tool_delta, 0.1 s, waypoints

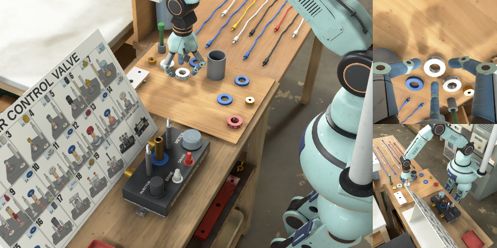R -4 1035 1281, 0 100 0, -92 0 38, 58, tips 0 -37 139, 32 18 139, -32 18 139. Base. Camera 1067, 1 71 71, 100 -1 0

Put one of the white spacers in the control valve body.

R500500520500500500491t500503496i494497494m506497494
